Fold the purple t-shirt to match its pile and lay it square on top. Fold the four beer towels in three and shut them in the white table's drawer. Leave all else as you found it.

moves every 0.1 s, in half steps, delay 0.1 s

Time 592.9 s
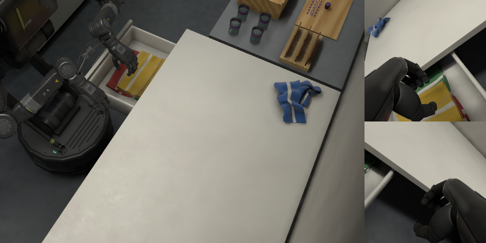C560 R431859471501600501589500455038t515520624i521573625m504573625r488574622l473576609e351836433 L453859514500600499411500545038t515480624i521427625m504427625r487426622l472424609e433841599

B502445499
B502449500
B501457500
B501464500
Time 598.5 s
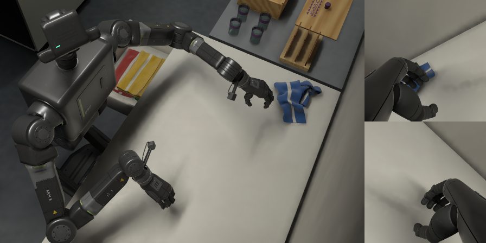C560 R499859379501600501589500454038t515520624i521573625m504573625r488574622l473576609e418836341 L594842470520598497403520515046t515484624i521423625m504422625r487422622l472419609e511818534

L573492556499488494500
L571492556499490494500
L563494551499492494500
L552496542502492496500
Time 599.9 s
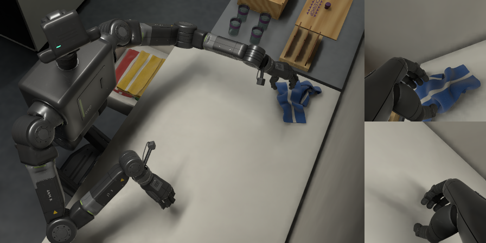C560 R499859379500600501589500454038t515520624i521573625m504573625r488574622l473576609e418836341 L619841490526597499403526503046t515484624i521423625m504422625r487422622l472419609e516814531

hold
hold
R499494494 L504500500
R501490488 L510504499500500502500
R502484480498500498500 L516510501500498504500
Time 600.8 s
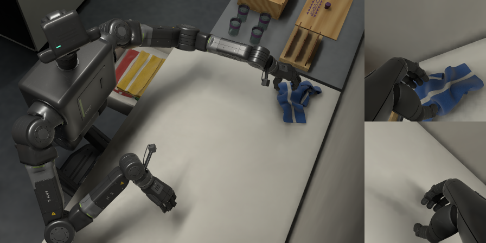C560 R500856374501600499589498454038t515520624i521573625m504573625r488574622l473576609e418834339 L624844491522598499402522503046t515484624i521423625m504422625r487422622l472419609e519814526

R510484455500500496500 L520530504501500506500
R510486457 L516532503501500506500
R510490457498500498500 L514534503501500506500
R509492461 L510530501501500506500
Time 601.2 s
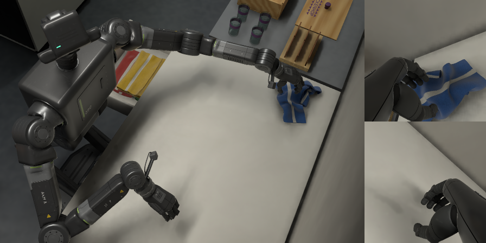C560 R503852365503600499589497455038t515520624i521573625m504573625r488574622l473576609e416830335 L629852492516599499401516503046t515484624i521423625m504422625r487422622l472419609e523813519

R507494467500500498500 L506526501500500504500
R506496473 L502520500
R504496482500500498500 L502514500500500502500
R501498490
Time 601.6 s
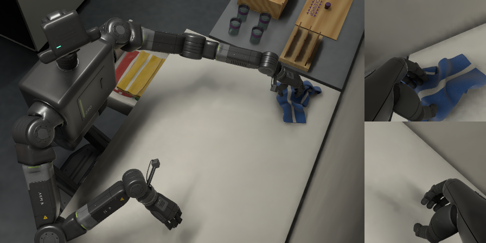C560 R505851358504600498589495455038t515520624i521573625m504573625r488574622l473576609e414828333 L630858492513599499401513503046t515484624i521423625m504422625r487422622l472419609e524812515

L498500500
hold
hold
hold
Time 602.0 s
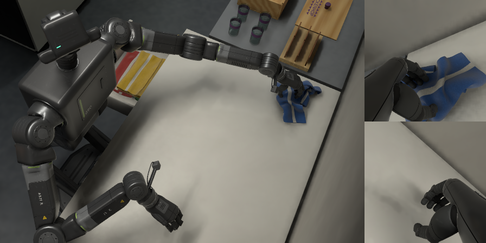C560 R506851356504600498589495455038t515520624i521573625m504573625r488574622l473576609e414827332 L631859492512599499401512503046t515484624i521423625m504422625r487422622l472419609e525812514

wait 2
R496498500
hold
R496498500
hold
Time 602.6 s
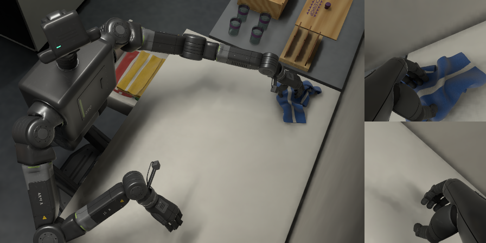C560 R505851356505600498589495455038t515520624i521573625m504573625r488574622l473576609e414827332 L631859492512599499401512503046t515484624i521423625m504422625r487422622l472419609e525812514

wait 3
L498498498
L498500498
L498500500
L498500500
L498500500
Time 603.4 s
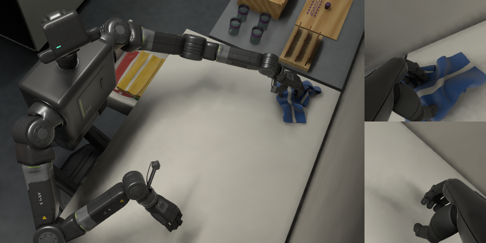C560 R505851356504600498589495455038t515520624i521573625m504573625r488574622l473576609e414827332 L631860492512599500401512503046t515484624i521423625m504422625r487422622l472419609e525812513

L498500500
L498500500
L498500498
L498500498
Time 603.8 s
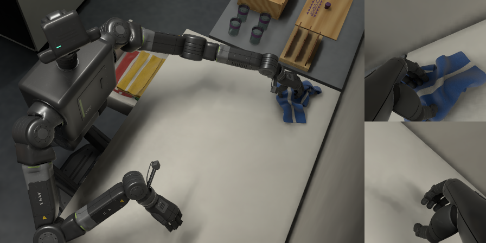C560 R505851356504600498589495455038t515520624i521573625m504573625r488574622l473576609e414827332 L631860492512599499401512503046t515484624i521423625m504422625r487422622l472419609e525812513

L498500500
L498500500
hold
hold
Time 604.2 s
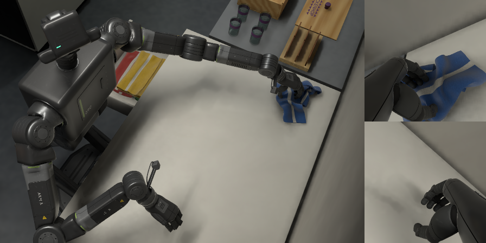C560 R505851356504600498589495455038t515520624i521573625m504573625r488574622l473576609e414827332 L631861492512599500401512503046t515484624i521423625m504422625r487422622l472419609e525812513

hold
L498498498
L498500498
L498500500
L498500500
L498500500
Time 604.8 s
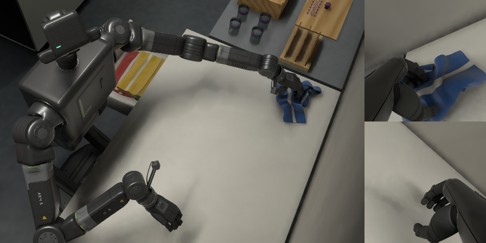C560 R505851356504600498589495455038t515520624i521573625m504573625r488574622l473576609e414827332 L631861492512599500401512503046t515484624i521423625m504422625r487422622l472419609e525812512

L498502498
hold
hold
L498498500
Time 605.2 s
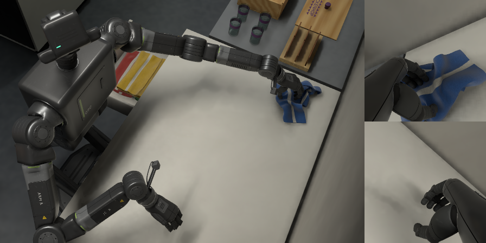C560 R505851356504600498589495455038t515520624i521573625m504573625r488574622l473576609e414827332 L631862492512599500401512503046t515484624i521423625m504422625r487422622l472419609e525812512

L498500500m500501500
hold
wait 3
L498500500
hold
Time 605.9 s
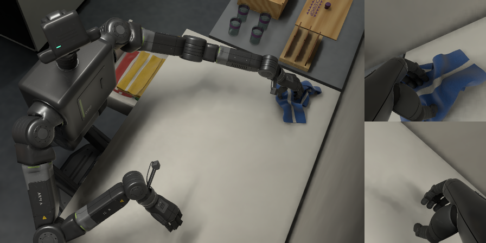C560 R505851356504600498589495455038t515520624i521573625m504573625r488574622l473576609e414827332 L631863492512599500401512503046t515484624i521423625m504423625r487422622l472419609e525812512

hold
L498498498
L498500498
Lm500499500
L498500500
hold
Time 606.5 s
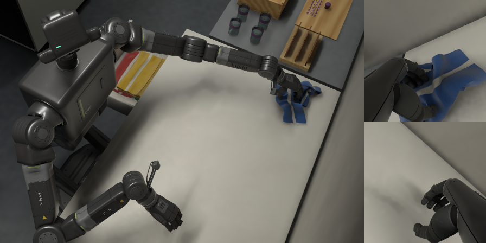C560 R505851356504600498589495455038t515520624i521573625m504573625r488574622l473576609e414827332 L631863492512599500401512503046t515484624i521423625m504422625r487422622l472419609e525812512

hold
L498498500
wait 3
L498500500
Lm500501500
hold
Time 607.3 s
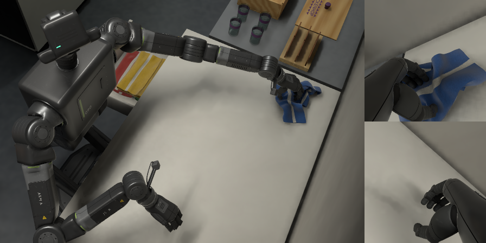C560 R505851356505600498589495455038t515520624i521573625m504573625r488574622l473576609e414827332 L631864492512599500401512503046t515484624i521423625m504422625r487422622l472419609e525812511

hold
L498500498
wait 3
L498500500
Lm501500501
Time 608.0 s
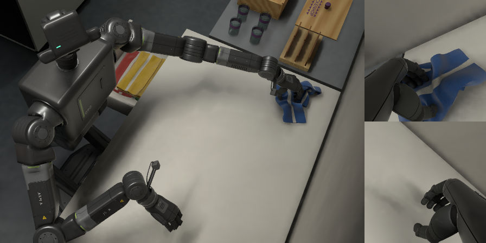C560 R505851356504600498589495455038t515520624i521573625m504573625r488574622l473576609e414827332 L631864492512599500401512503046t515484624i521423625m504422625r487422622l472419609e525812511

hold
hold
L494498499
L490500495
L481500490
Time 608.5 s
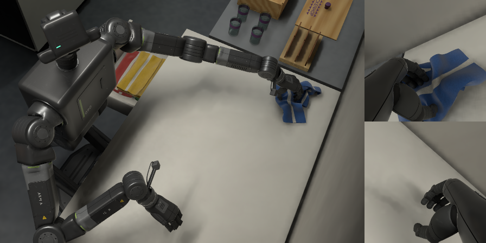C560 R505851356504600498589495455038t515520624i521573625m504573625r488574622l473576609e414827332 L631864492512599500401512503046t515484624i521423625m505422626r487422622l472419609e525813511

L475500484500502500500
L466500479500504502500m500500499
L460500475500504502500
L456500474500506502500m499500499
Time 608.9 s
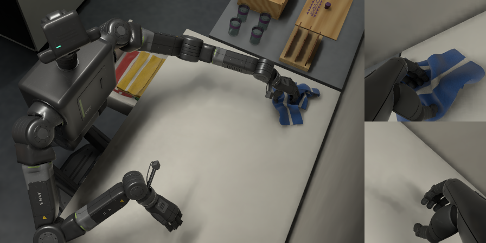C560 R505851357505600498589495455038t515520624i521573625m504573625r488574622l473576609e414828332 L626864488512599500401512505046t515484624i521423625m505422625r487422622l472419609e522816515

L453500470
L455500472500504502500
L455502470498506502500
L455500472498506502500
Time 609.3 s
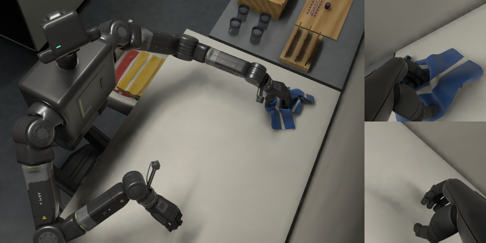C560 R505851356504600498589495455038t515520624i521573625m504573625r488574622l473576609e414827332 L617865482511599500401511508046t515484624i521423625m504422625r487422622l472419609e517821520

L455502472500506502500
L455502472
L455502470500504502500m501501501
L455502470500506502500t500501500
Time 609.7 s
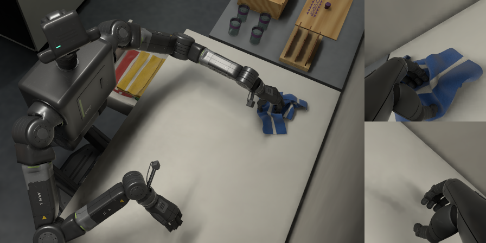C560 R505851356504600498589495455038t515520624i521573625m504573625r488574622l473576609e414827332 L608865476511599499401511511047t515484624i521422625m504422625r487422622l472419609e514824524

L455502470500506502500
L455502470500506502500
L455504470
L455504470500504502500m500502500
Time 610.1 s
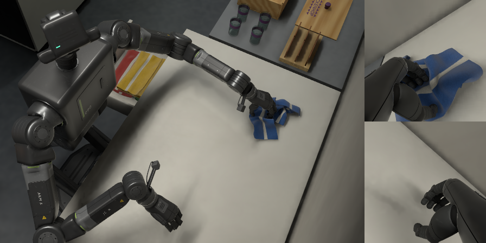C560 R505851356505600498589495455038t515520624i521573625m504573625r488574622l473576609e414827332 L599865470510599499402511515047t515484624i521422625m504422626r487422622l472419609e511826526

L455504468500506502500
L455504468500506504500t500501501i500500501
L455504470500506504500
L455504468500506502500
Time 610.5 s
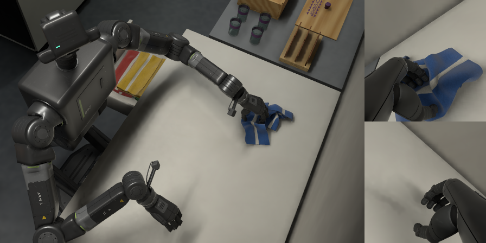C560 R505851356505600498589495455038t515520624i521573625m504573625r488574622l473576609e414827332 L590866464510600498402510518047t515484625i521422626m504422626r487422622l472419609e508828527

L455504468500506502500
L455504468
L457506470500504504500i501500499
L455506468500506504500t501500499
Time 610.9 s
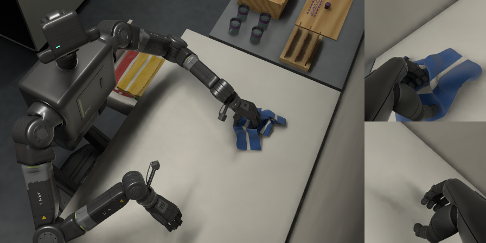C560 R505851356505600498589495455038t515520624i521573625m504573625r488574622l473576609e414828332 L581866457510600498403510521047t515484625i521422626m504422626r487422622l472419609e506831527

L455504468500506502500
L455504468500506502500
L455504468500506502500t500501500
L457504468502506504500m500501499
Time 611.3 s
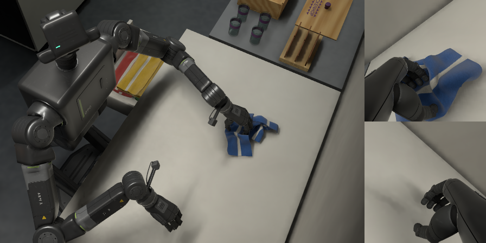C560 R505851356505600498589495455038t515520624i521573625m504573625r488574622l473576609e414828332 L572866451509600498404509525046t515484624i522422625m504423625r487422622l472419609e504833525

L457504468500506504500
L457504468500506502500i499500500
L457504468500506502500
L457504466
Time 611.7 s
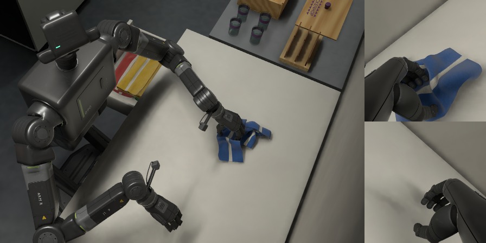C560 R505851356505600498589495455038t515520624i521573625m504573625r488574622l473576609e414828332 L564866444508600498405509529047t515484624i521422625m504423624r487422622l472419609e503836523

L457504468500504502500m500500501
L455504468502506502500
L455504468502506504500
L457504468500506504500
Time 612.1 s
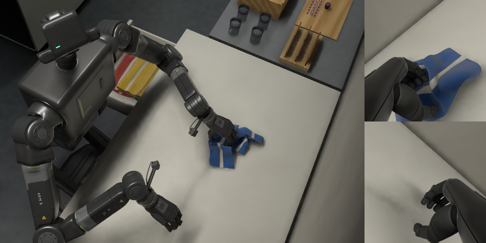C560 R505851356505600498589495455038t515520624i521573625m504573625r488574622l473576609e414827332 L555866438508600498406508532047t515484624i521422625m504422625r487422622l472419609e501839519

L457504466500506502500i501500501
L457504466500506502500m501500501
L457504466500506502500
L457504468502506502500t499500500i500501500
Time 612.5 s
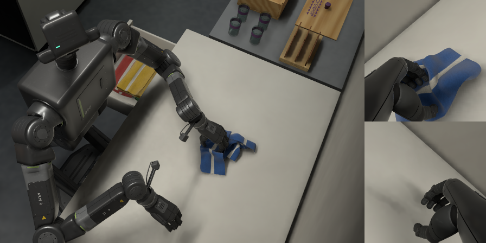C560 R505851356505600498589495455038t515520624i521573625m504573625r488574622l473576609e414827332 L547866431507600497407508535048t515484624i521422626m504422625r487422622l472419609e500841515

L457506468502506504500
L459504466500506504500m500501500
L457504466500506502500
L457504466502506502500
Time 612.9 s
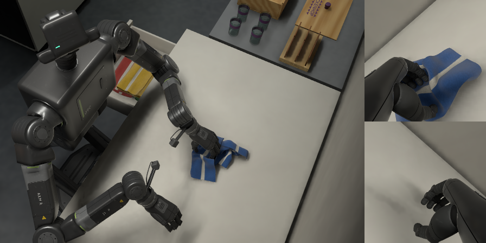C560 R505851356505600498589495455038t515520624i521573625m504573625r488574622l473576609e414827332 L538865424506600497408507538047t515484624i521422626m504422626r487422622l472419609e498844509

L457504466i500501499
L459504466500506502500
L459504468500506502500
L461504469500506502500
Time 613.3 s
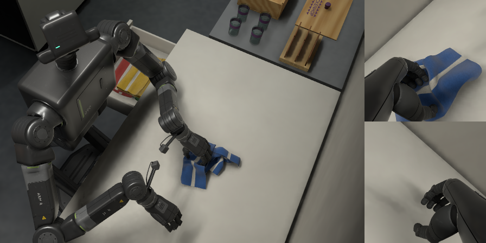C560 R505851356505600498589495455038t515520624i521573625m504573625r488574622l473576609e414828332 L530866417506600497409507542047t515484624i521422625m504422625r487422622l472419609e496846503

L465504473
L474504478502504502500
L480504484
L487502489
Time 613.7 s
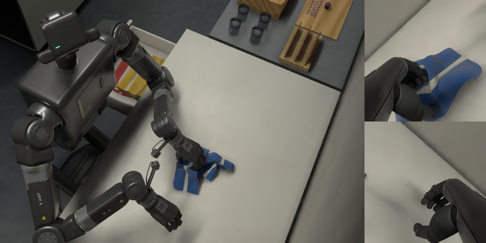C560 R505851356505600498589495455038t515520624i521573625m504573625r488574622l473576609e414828332 L523866412506600498410506544047t515484624i521422625m504423625r487422622l472419609e494848498

L494504497500502502500i500501501
hold
hold
hold
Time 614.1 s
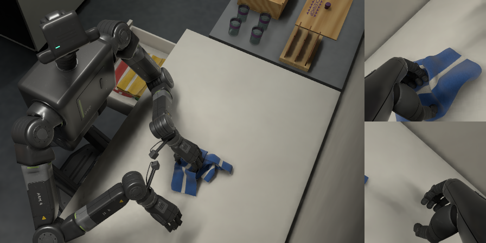C560 R505851356505600498589495455038t515520624i521573625m504573625r488574622l473576609e414827332 L522865411506600497411506544047t515484624i521422626m504422625r487422622l472419609e493848497

R502498504 L500496500t500495500i500505500m500505500r500505500l500505500
R505498510 L502490500t501487498i500508498m500504499r500507500l500507500
R509498515 L502480502t502474494i500515497m500507498r500507500l500507500
R514498521 L504472504500500502500t503469491i500517496m500509498r500506500l500506500
R516496527 L505464506t502483495i500511498m500507499r500505500l500505500
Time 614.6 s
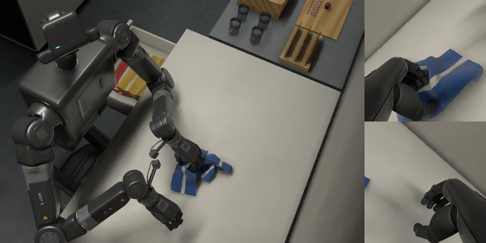C560 R506851358505600498589495455038t515520624i521573625m504573625r488574622l473576609e416828333 L522864411505600498411505545028t515472622i521431624m504427624r487428622l472426609e494848496

R519496528 L505460508500502502500t500499501i500504500r500506500l500506500
R521498530 L507462509t499506503i500502501m500502501r500507500l500506500
R521498530500500502500 L509466513t499507503i500501501l500506500
R519498530e533502513 L514472519t499507503i500500501r500504500l500505500
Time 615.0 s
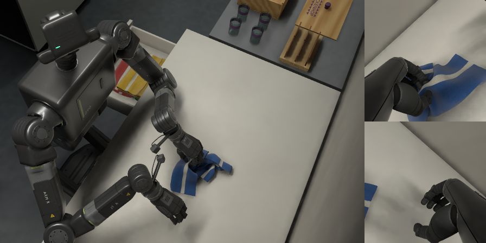C560 R510851363504600498589495455038t515520624i521573625m504573625r488574622l473576609e421830336 L523856412504600498411505545008t516460620i521439624m504434624r487435622l472433609e497846494

R519498532e533502515 L518474524m500501500r500503500
R519498532e532504517 L523478530t500504501i500499500r500503500l500502500
R521498530e532504519 L525480534t500508502i500494501m500498501r500494500l500493500
R521498530 L525482536t500512501i500489501m500492501r500488500l499487500
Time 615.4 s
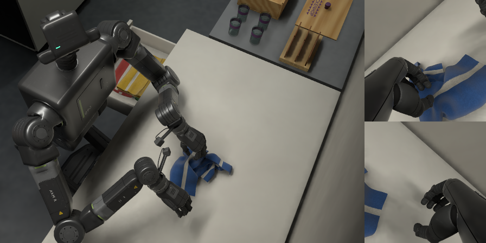C560 R514851370504600498589496455038t515520624i521573625m504573625r488574622l473576609e428831340 L527851417504600498411504545015t515467623i521439625m504435624r487440622l472438609e499845497

R516498525500502500500 L521488528t500511501i500490501r500488500l500489500
L511494515r500492500l500493500
hold
hold
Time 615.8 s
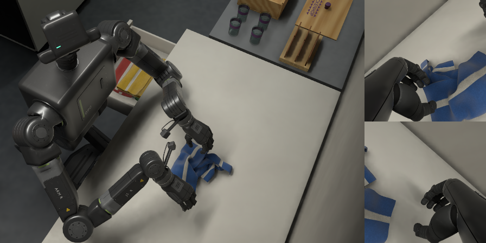C560 R517851374503600498589496454038t515520624i521573625m504573625r488574622l473576609e433832343 L531849422504600498411504545036t515479624i521428626m504428625r487428622l472426609e501843501

R498498500
L498498500
L500498502
R503498506500498500500 L502498504500502500500
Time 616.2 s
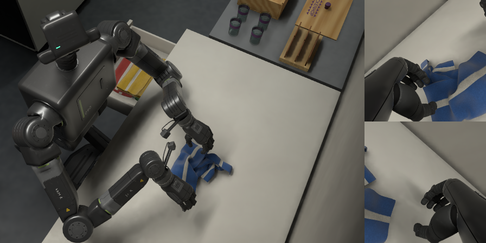C560 R517851374503600498589496454038t515520624i521573625m504573625r488574622l473576609e433832343 L531849422504600498411504545037t515479624i521428626m504427625r487426622l472424609e501843501

R505498514500496500500 L503498506500504500500
R508500519500492500500 L505498510500504500500
R510502525500490502500 L507496511500506500500
R513504529500488502500 L509498513500508500500
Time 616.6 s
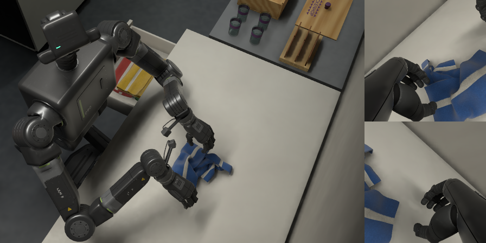C560 R519851377503600498591496458038t515520624i521573625m504573625r488574622l473576609e434832344 L532849424504600498412504547037t515479624i521428626m504427625r487426622l472424609e501843503

R515506531502488500500 L511498513500510500500
R513510529502486500500 L511498513500510500500
R510512525500486500500 L509498509500510500500
R508512521500488500500 L507498507500510500500
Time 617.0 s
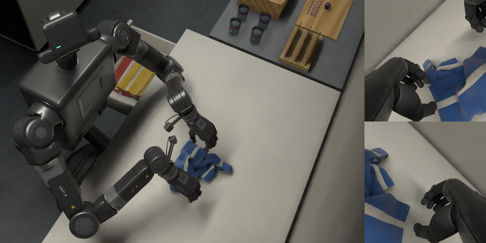C560 R522853383502600499594498467038t515520624i521573625m504573625r488574622l473576609e437832346 L535848426503600498416504554037t515479624i521428626m504427625r487426622l472424609e502842507

R508516517500488500500 L507498507500510502500
R508522517500488500500 L507500505502510502500
R507526515500488500500 L506502503502510500500
R505530512500490500500 L506502503500510500500
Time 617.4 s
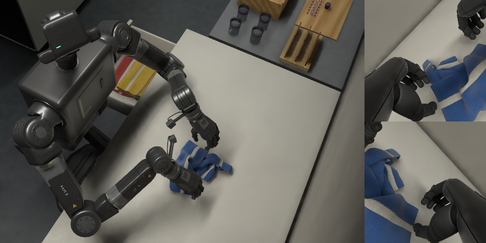C560 R523858387502600499597498475038t515520624i521573625m504573625r488574622l473576609e438833348 L536849427502600498420503560037t515479624i521428626m504427625r487426622l472424609e503840510

R501530506500492500500 L504504504500510500500
R498528502 L502504502500508500500
R498522500 L502502500500506500500
R498514500 L500502500500506500500
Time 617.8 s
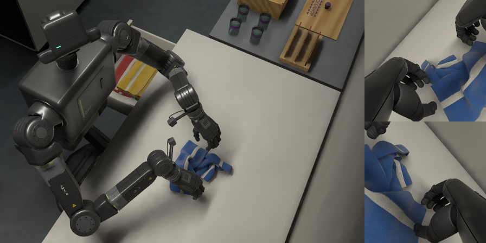C560 R524864388502600499598498480038t515520624i521573625m504573625r488574622l473576609e436835349 L537850428502600498424503565037t515479624i521428626m504427625r487426622l472424609e503839512

R498510500 L500500500
hold
hold
hold
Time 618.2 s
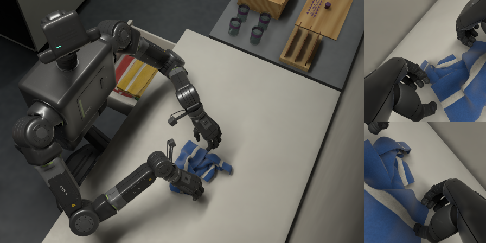C560 R524866388502600499598498480038t515520624i521573625m504573625r488574622l473576609e435836349 L538850428502600498425503566037t515479624i521428626m504427625r487426622l472424609e503839513

hold
R500500500
R500504500
R498506500
R498506500
R498504500
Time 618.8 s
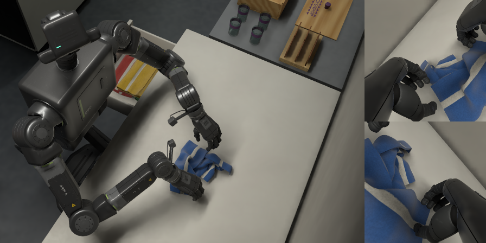C560 R524867388502600499598498480038t515520624i521573625m504573625r488574622l473576609e435836349 L538850428502600498425503566037t515479624i521428626m504427625r487426622l472424609e503839513

R500504500
R500504500
R498506500
hold
hold
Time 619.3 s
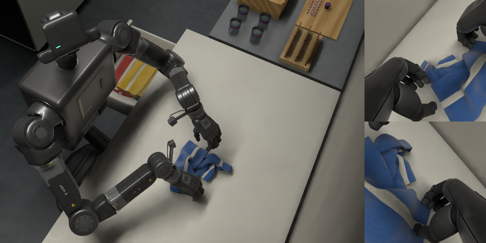C560 R524868388502600499598498480038t515520624i521573625m504573625r488574622l473576609e435836350 L537850428502600498425503566037t515479624i521428626m504427625r487426622l472424609e503839513

hold
Rt501503500i500498500m500497500r500496500l500496500
Rt500504500i500496500m500495500r500495500l500495500
Rr500495500l500495500
Rt500504500i500496500m500495500r500495500l500495500
Rt501504500i500496500m500495500r500495500l500495500
